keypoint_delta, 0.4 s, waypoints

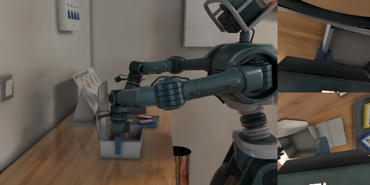R -57 361 1413, -24 95 -19, 16 24 96, 0. L -74 447 1114, -1 100 0, 8 0 100, 9. Base. Camera 480, 0 19 98, 100 -1 0

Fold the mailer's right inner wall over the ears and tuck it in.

R489541633535465417544477409 L498494487503498512504502530 B500500500
